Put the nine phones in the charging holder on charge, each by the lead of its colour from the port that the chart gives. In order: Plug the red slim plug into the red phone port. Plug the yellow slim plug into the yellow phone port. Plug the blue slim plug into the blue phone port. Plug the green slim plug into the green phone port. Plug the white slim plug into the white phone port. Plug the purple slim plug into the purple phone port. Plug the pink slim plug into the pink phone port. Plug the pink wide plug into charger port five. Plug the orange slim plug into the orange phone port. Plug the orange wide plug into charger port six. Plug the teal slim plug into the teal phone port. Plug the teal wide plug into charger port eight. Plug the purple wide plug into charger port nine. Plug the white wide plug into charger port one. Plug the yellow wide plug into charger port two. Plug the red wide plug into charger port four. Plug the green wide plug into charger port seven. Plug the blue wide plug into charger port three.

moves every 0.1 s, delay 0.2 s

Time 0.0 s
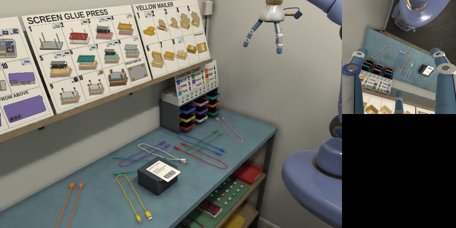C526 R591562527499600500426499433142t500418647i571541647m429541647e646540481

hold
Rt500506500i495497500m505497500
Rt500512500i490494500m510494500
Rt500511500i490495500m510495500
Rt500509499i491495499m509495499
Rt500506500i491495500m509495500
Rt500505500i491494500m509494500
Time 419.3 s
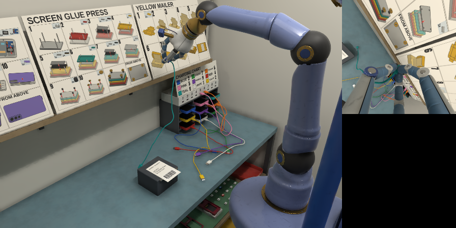C526 R493568517447569549533464587005t500486646i505503642m490506646e590544438

R500483500501504501500
R500484500501504501500
R500483500501503501500
R500482500502503501500
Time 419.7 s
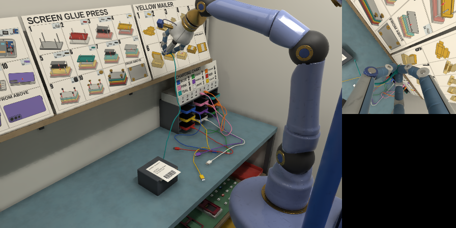C526 R493560517449568553538463585005t500486646i505503642m490506646e589544440

R500480500502504502500t499511494
R500479500501505502500
R500478500501505501500
R500477500502505501500t499510495
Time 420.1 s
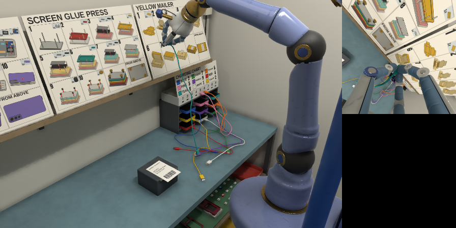C526 R493553517450566556543463582005t500486646i505503642m490506646e588544442

R500478499
R500481499501502501500
R500486501
R499491501
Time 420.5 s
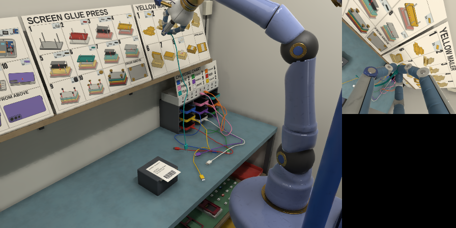C526 R494543517452564560548462579005t500486646i505503642m490506646e585545447

R499495500
hold
hold
hold
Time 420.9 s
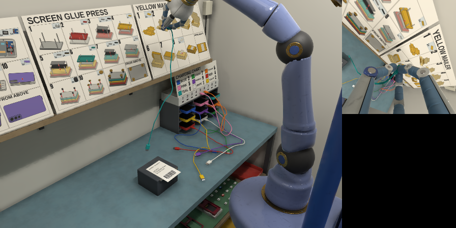C526 R493541517453564560548462579005t500486646i505503642m490506646e584546449

hold
hold
hold
hold
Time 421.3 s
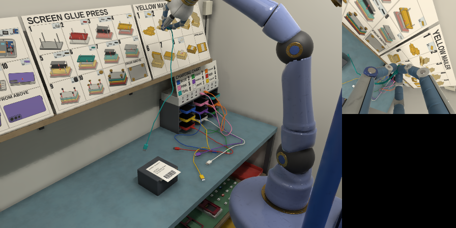C526 R493541517452564560548462579005t500486646i505503642m490506646e584546449

hold
hold
hold
hold
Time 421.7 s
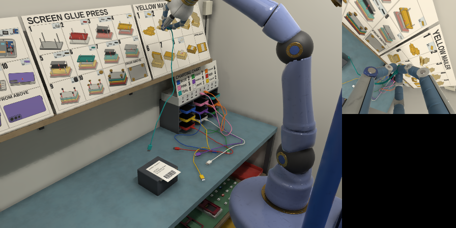C526 R493541517452564560548462579005t500486646i505503642m490506646e584546449

hold
hold
hold
hold
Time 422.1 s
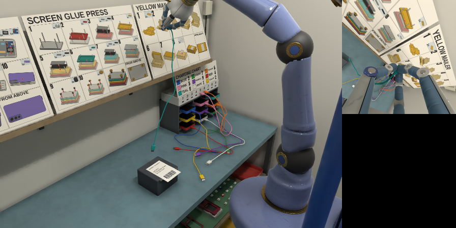C526 R493541517452564560548462579005t500486646i505503642m490506646e584546449

hold
hold
Rt499510495i499501500
hold
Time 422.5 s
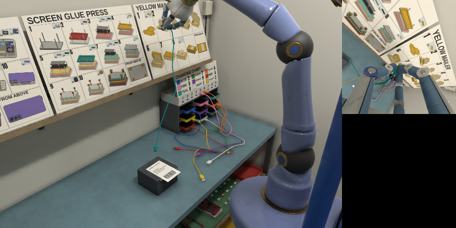C526 R493541517452564560548462579005t500486646i505503642m490506646e584546449

hold
hold
hold
hold
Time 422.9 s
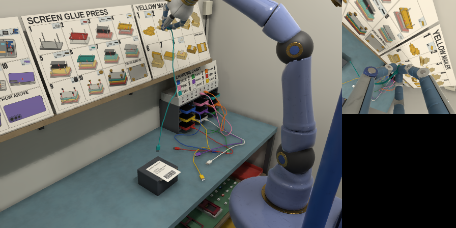C526 R493541517452564560548462579005t500486646i505504643m490506646e584546449

hold
hold
hold
hold
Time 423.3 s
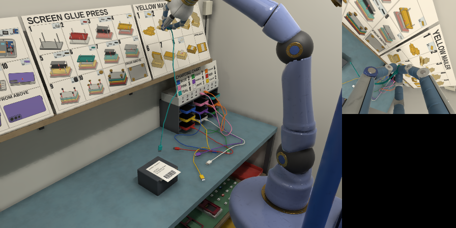C526 R493541517452564560548462579005t500486646i505504643m490506646e584546449

hold
hold
Rt499510495i500499499
hold
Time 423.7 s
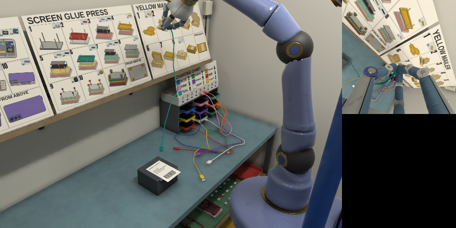C526 R493541517452564560548462579005t500486646i505504643m490506646e584546449

hold
hold
hold
hold
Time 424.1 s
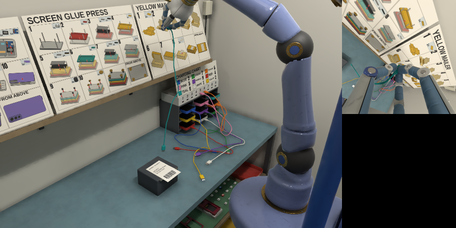C526 R493541517452564560548462579005t500486646i505503642m490506646e584546449

hold
hold
hold
hold
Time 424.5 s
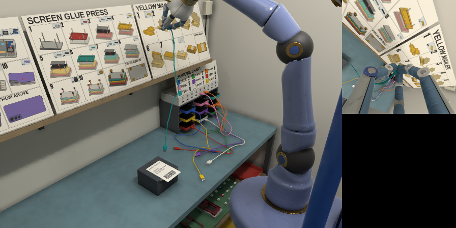C526 R493541517452564560548462579005t500486646i505503642m490506646e584546449

hold
hold
hold
hold
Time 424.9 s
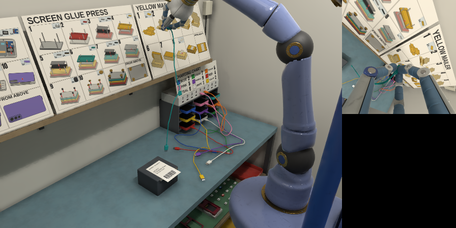C526 R493541517452564560548462579005t500486646i505503642m490506646e584546449

hold
hold
hold
hold
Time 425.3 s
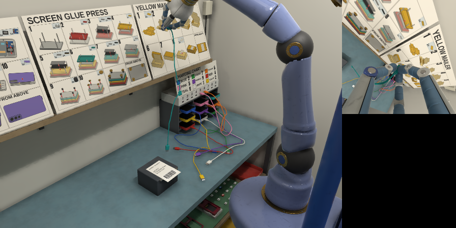C526 R493541517452564560548462579005t500486646i505503642m490506646e584546449

Rt499510495i500500501
hold
hold
hold
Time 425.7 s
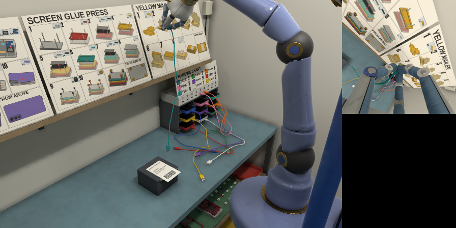C526 R493541517452564560548462579005t500486646i505503643m490506646e584546449

hold
hold
hold
hold
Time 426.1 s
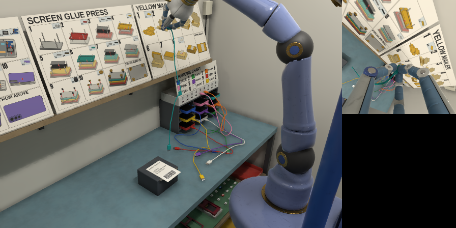C526 R493541517452564560548462579005t500486646i505503643m490506646e584546449

hold
hold
hold
hold
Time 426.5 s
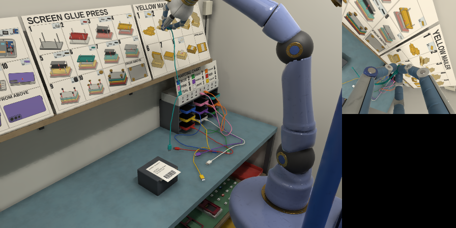C526 R493541517452564560548462579005t500486646i505503643m490506646e584546449

hold
hold
hold
hold
hold
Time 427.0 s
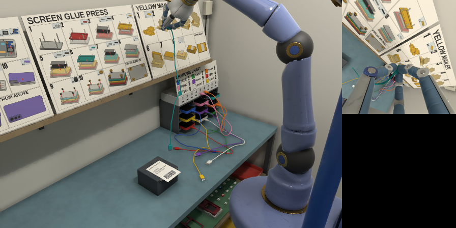C526 R493541517452564560548462579005t500486646i505503643m490506646e584546449

R521499509501508500500t499510495i499499499m509488492
R542500518501516501500
R550499519501518501500
R548500520502518500500
R547500521502519500500
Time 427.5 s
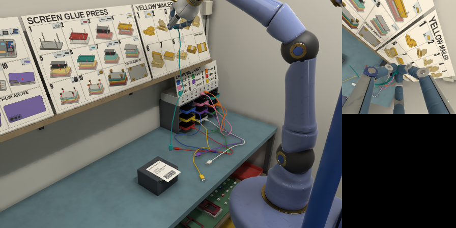C526 R505541522461563568560462570005t500486646i505503642m489506646e589544441

R547500520502519500500
R545500520502519500500e501499489
R544500520502520500500e499499493
R544501520502520500500
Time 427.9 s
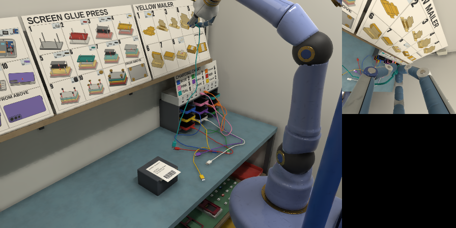C526 R527541532481561577577460550005t500486646i505503642m489506646e591544435

R544501520502519500500
R542502520502519499500
R541502520502519499500
R540503521502519499500
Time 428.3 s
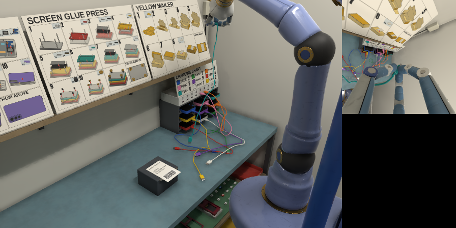C526 R547541540504558581588460525005t500486646i505503642m489506646e590544435

R539503521502519499500
R538504520502519499500
R537505521502519499500
R536506521502519499500
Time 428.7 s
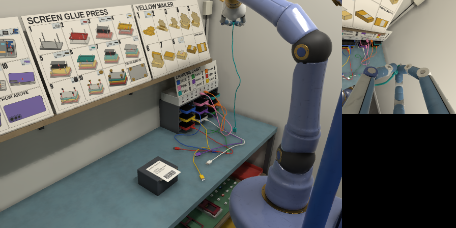C526 R566543549527556578591459498005t500486646i505503642m489506646e591544441

R535508522502519499500
R534509522502519498500
R533511522502519498500
R532513523502518498500
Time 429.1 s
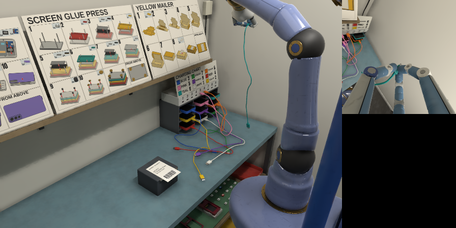C526 R583546558549554568586458471005t500486646i505503642m489506646e591545453

R531515523502518498500
R530518523502519498500
R527520522502517498500
R517518514501510498500
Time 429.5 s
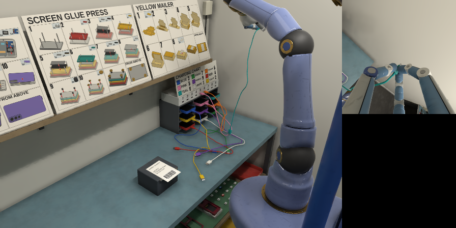C526 R598552567567552553574457447005t500486646i505503642m489506646e591550469

R506516504500504499500e504503506
R506520500
R512525501
R518524500500498500500
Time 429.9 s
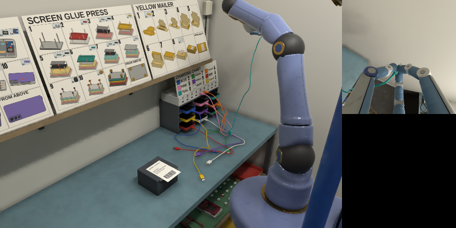C526 R604561572575550543565457438005t500486646i505503642m489506646e592552473

R523521499
R526520501500497501500
R526521506499495501500
R522521511499492502500
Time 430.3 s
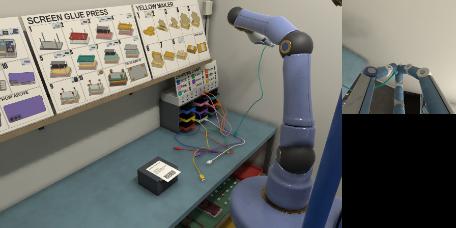C526 R613571572574550545566457439005t500486646i505503642m489506646e596549467

R518521517498489502500
R513520522498487503500
R508520526498484503500
R503519527497482503500
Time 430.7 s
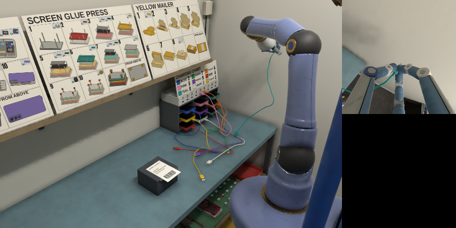C526 R623581578567552553574457449005t500486646i505503642m489506646e599549465

R499518527496480503500
R494519527496477503500e517504506
R490519526496474503500
R487518524495474503500
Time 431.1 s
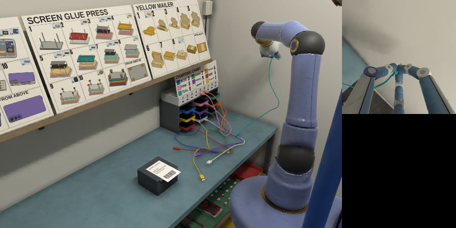C526 R623590590548558566587458473005t500486646i505503642m489506646e605550468

R484518523496474502500
R482519522496474502500
R481518520496475502500
R478518517497477501500
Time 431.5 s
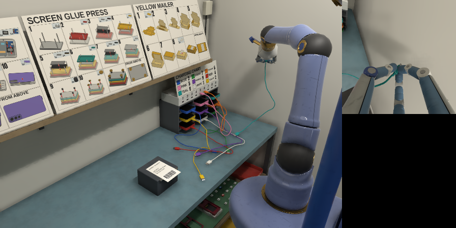C526 R617598601519564575591461510005t500486646i505503642m489506646e614554474

R476518514498479501500e525520519
R475518512498481501500e522522520
R475520512498482500500e518522521
R475521512499483500500e515523522
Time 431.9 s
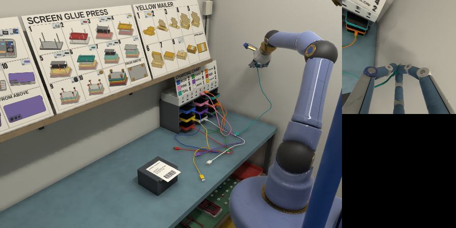C526 R606607608494567574583463541005t500486646i505503642m489506646e624563482

R477522511499484500500
R480524507499485501500
R482527504499486501500
R484529501499488501500
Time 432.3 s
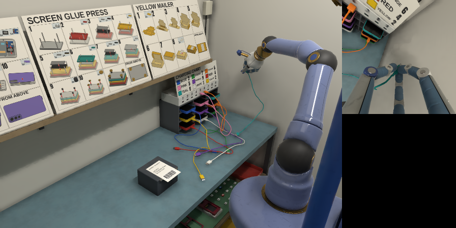C526 R594618613475569567569464563005t500486646i505503642m489506646e629573491

R484530500499488501500
R485530499499488501500
R486530499499489501500
R486530499498489501500
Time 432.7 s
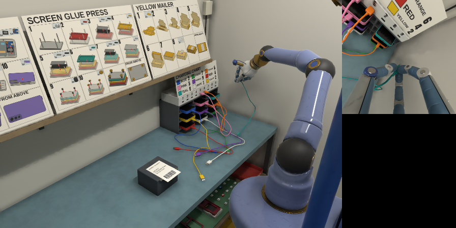C526 R587631613462570561556466575005t500486646i505503642m490506646e633582497

R485529500498489501500t499510495i499499499m509488493e506529515
R484529501499489501500
R484528501499489501500
R484524502499491501500
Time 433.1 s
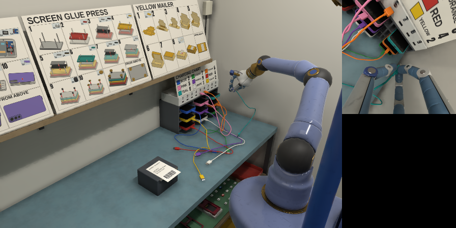C526 R581643613453571553545468583005t500486646i505502642m490506646e636594503

R485519505500494501500
R489514505500496500500
R492509503500497500500
R496504501
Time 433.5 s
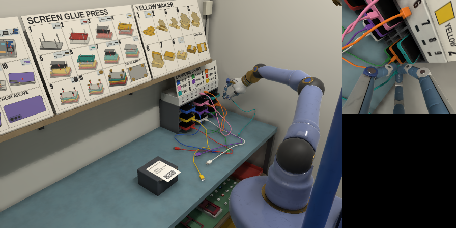C526 R574653614446571546535469588005t500486646i505502642m489506646e633602509

hold
R500500500
hold
hold
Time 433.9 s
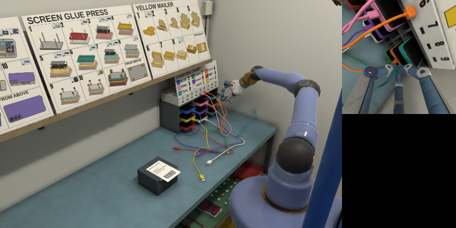C526 R573655615445571545533469589005t500486646i505502642m489506646e632603509

Rt499510495i499501500
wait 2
R497499503501500501500
R494498505502499502500
R494499505
R495499504
R496499502
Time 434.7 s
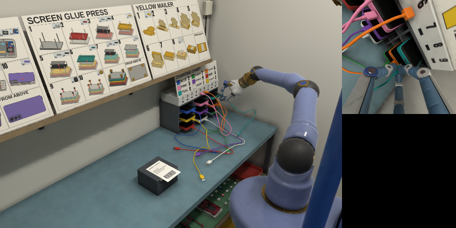C526 R571655616444569546533468589005t500486646i504503642m489506646e631605510

R499499501
hold
hold
R500500500
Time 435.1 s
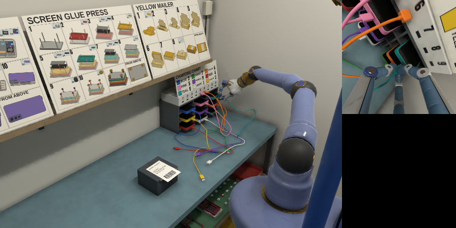C526 R570655617444569546533468589005t500486646i504503642m489506646e630605511

hold
Rt499510495i500499500
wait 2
R499499500501500501500t499512494i499499500m511487492
R498499500501500502500t499512494i499499499m511486491
R498499501t499512494
R497499502t499511494m510487492
